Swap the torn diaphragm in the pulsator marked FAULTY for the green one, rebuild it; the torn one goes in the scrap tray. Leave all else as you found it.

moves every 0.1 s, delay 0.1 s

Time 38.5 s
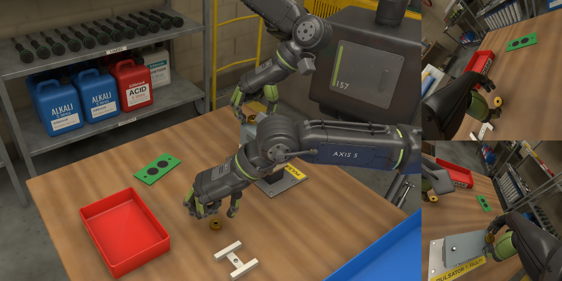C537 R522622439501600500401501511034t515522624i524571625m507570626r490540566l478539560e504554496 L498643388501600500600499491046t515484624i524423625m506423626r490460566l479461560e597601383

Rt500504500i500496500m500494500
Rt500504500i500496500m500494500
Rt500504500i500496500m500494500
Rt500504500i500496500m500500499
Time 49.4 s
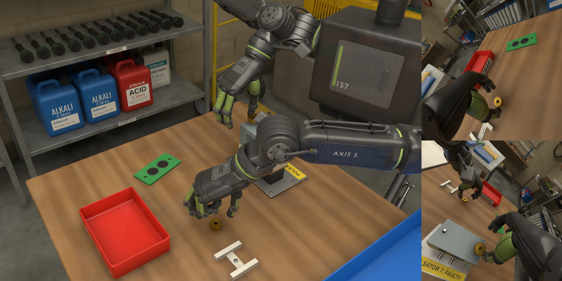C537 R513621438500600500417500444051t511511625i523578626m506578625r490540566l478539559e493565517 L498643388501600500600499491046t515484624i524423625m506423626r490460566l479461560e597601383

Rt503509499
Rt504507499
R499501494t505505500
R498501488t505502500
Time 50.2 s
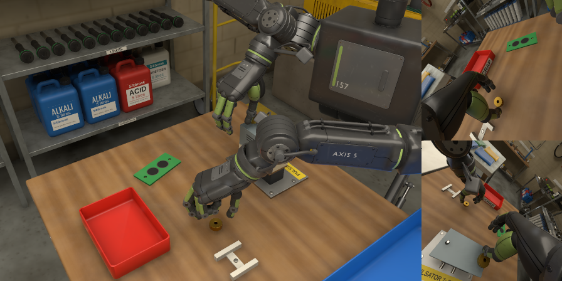C537 R514621431500600500417500444041t517521624i523578626m506578625r490540566l478539559e494564510 L498644388501600500600499491046t515484624i524423625m506423626r490460566l479461560e597601383

R515500503t501495501
R512500508t498496500
R508500513t497498500
R503500515
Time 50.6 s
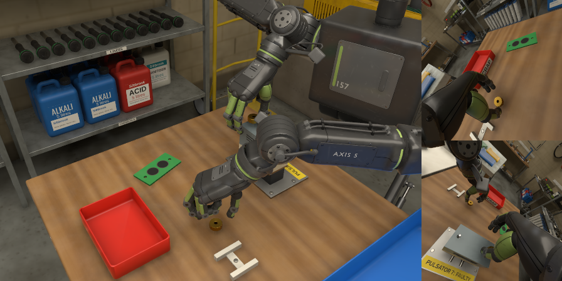C537 R519621434500600499417500445045t519517625i523578626m506578625r490540566l478539559e495562510 L498643388501600500600499491046t515484624i524423625m506423626r490460566l479461560e597601383

R496501514t496499500
R490500511t496500499
R486500506t495502499e497503514
R484501500t495505499
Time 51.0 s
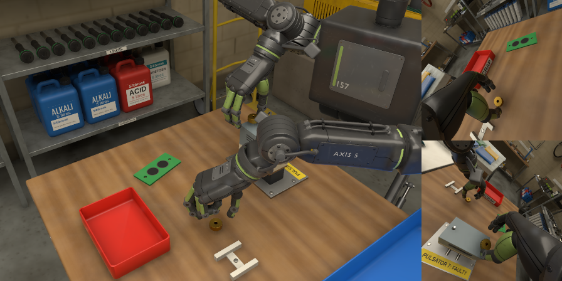C537 R516621438500600500417500445052t516510624i523578626m506578625r490540566l478539559e494564516 L498643388501600500600499491046t515484624i524423625m506423626r490460566l479461560e597601383

R486500493t496508499
R490500488t499510500
R497500485t502510500
R504500484t505508500
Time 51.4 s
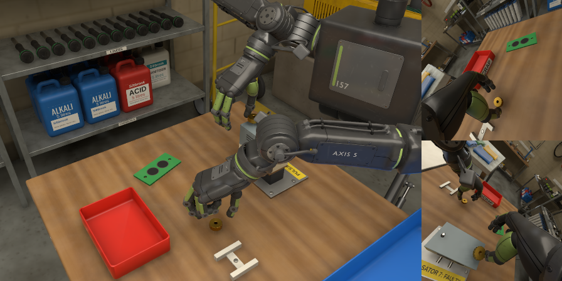C537 R511621435500600500417500444046t508517624i523578626m506578625r490540566l478539559e493565515 L498643388501600500600499491046t515484624i524423625m506423626r490460566l479461560e597601383

R510500487t508505500
R515501492t508500501
R517501499t507497501
R515501506t504495501
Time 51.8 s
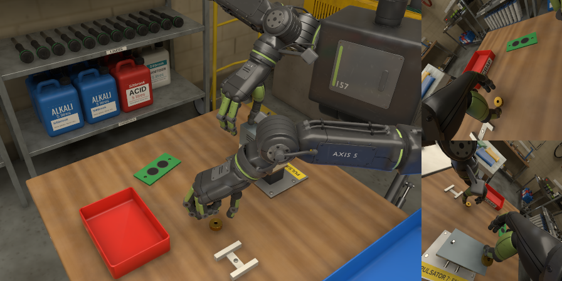C537 R516621431500600500417500444039t516523624i523578626m506578625r490540566l478539559e495563509 L498644388501600500600499491046t515484624i524423625m506423626r490460566l479461560e597601383

R510500511t502494501
R505500514t499494500
R499500514t497495500
R493500513t495496500
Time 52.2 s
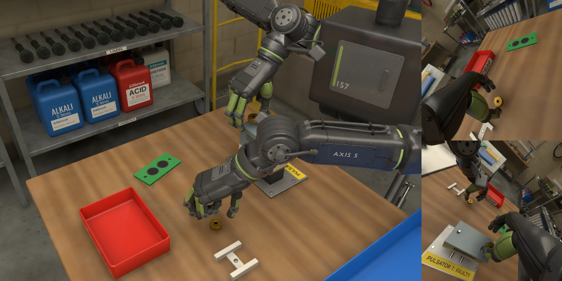C537 R519621436500600499417500445046t520516624i523577626m506578625r490540566l478539559e494563512 L498643388501600500600499491046t515484624i524423625m506423626r490460566l479461560e597601383

R488500509t494498500
R485501503t493501500
R485501496t494505500e499502505
R487500491500501500500t496508500
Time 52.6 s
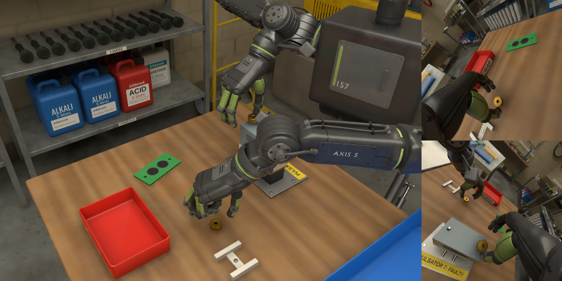C537 R514621438500600500417500445054t512509624i523578626m506578625r490540566l478539559e493565517 L498643388501600500600499491046t515484624i524423625m506423626r490460566l479461560e597601383

R493499487500506500500t500510500
R499500487500511500500t503509500
R506501489500513500500t505505500
R511501493500513500500t506501500
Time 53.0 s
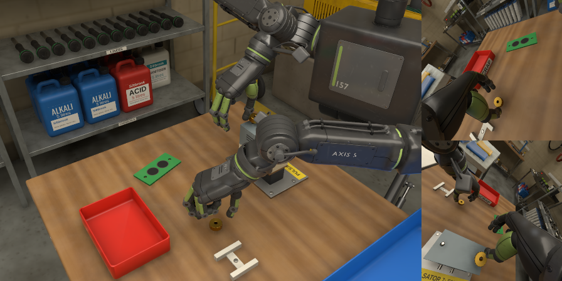C537 R512621433501600500410501456042t512520624i523577626m506578625r490540566l478539559e495562510 L498644388501600500600499491046t515484624i524423625m506423626r490460566l479461560e597601383

R514501500500513500500t504499500
R514501506500513500500t503497500
R511500512500513500500t502496500
R507500516500513500500t501496500
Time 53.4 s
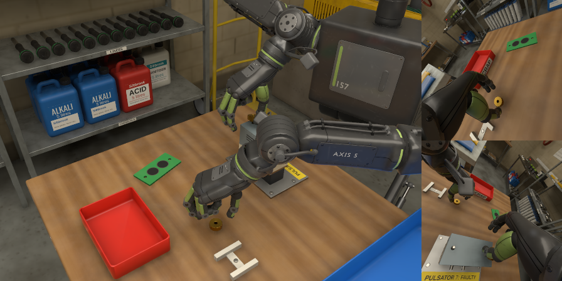C537 R517621435501600500403501475043t517519624i523577626m506578625r490540566l478539559e498559503 L498643388501600500600499491046t515484624i524423625m506423626r490460566l479461560e597601383

R501500518500513500500
R496500518500513500500t498498500
R490501514501513500500t498499500
R487501509501513500500t497500500e500498504
